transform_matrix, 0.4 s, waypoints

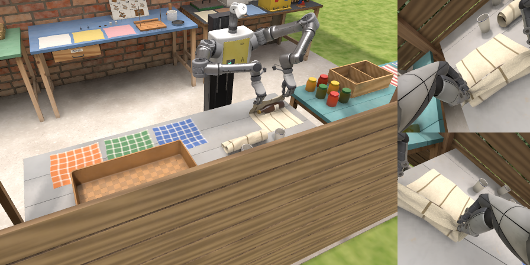R 599 -98 106, -21 0 -98, 98 0 -21, 0, tips 18 45 135, 26 56 136, 5 55 135, -11 51 131. L 597 112 105, -21 -1 -98, -98 -1 21, 0, tips 18 -45 134, 24 -59 134, 8 -56 136, -11 -52 132. Base. Camera 1966 -1145 1188, -71 33 -62, 42 91 0
right matrix: -0.004 0.979 -0.206 0.599 1.000 0.004 -0.003 -0.098 -0.002 -0.206 -0.979 0.106; gripper: 0.000; thumb: 0.018 0.045 0.135; index: 0.026 0.056 0.136; middle: 0.005 0.055 0.135; ring: -0.011 0.051 0.131
left matrix: 0.012 -0.978 -0.210 0.597 -1.000 -0.010 -0.008 0.112 0.006 0.210 -0.978 0.105; gripper: 0.000; thumb: 0.018 -0.045 0.134; index: 0.024 -0.059 0.134; middle: 0.008 -0.056 0.136; ring: -0.011 -0.052 0.132
base: 0.000 0.000 0.000

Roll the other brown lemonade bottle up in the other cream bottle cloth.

right matrix: -0.005 0.975 -0.223 0.613 1.000 0.004 -0.003 -0.098 -0.002 -0.223 -0.975 0.105; thumb: 0.022 0.080 0.116; index: 0.020 0.034 0.126; middle: 0.006 0.046 0.130; ring: -0.011 0.052 0.131
left matrix: 0.011 -0.974 -0.226 0.611 -1.000 -0.011 -0.001 0.112 -0.002 0.226 -0.974 0.104; thumb: 0.022 -0.077 0.117; index: 0.022 -0.044 0.127; middle: 0.006 -0.044 0.130
